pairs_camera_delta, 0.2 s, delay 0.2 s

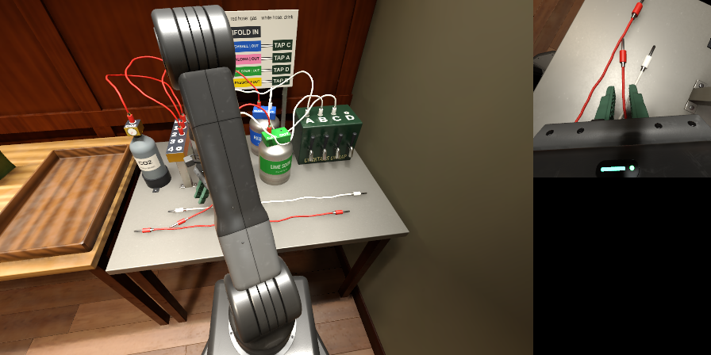R -230 70 792, -44 80 40, -62 -59 51, 20. Base. Head -2 45. Camera 697, 0 -71 -71

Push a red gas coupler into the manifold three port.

position x=-33 y=+39 z=+9 rotation rx=-4.6 ry=+2.5 rz=+4.1 | base forward=+0 left=+0 turn_left=+0.0
